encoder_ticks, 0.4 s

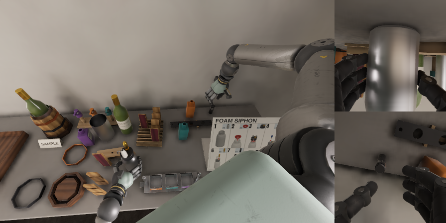R joints 100 70 -126 74 -58 8 16, 515 -598 162, 12 -2 -99, 16 99 0, 38, tips 0 -29 145, 23 27 147, 0 27 147, -23 27 147. L joints 0 31 -61 104 19 -16 -71, 448 -19 66, 73 -55 -40, 61 79 1, 67, tips 0 45 145, 23 -39 146, 0 -39 146, -23 -37 146. Torso joints 841. Base. Head -30 50. Camera 120 -41 784, 56 -32 -77, -50 -87 0
3180,2841,620,2890,1387,2144,2226,38,0,-29,145,23,27,147,0,27,147,-23,27,147,2045,2405,1354,3234,2263,1864,1245,67,0,45,145,23,-39,146,0,-39,146,-23,-37,146,841,0,0,2048,1706,2617

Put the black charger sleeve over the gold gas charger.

3132,2818,614,2810,1432,2182,2177,38,0,-28,145,23,26,147,0,27,147,-23,26,146,2044,2406,1353,3233,2264,1866,1243,52,0,14,140,23,-21,143,0,-22,144,-23,-22,144,841,0,0,2048,1707,2617
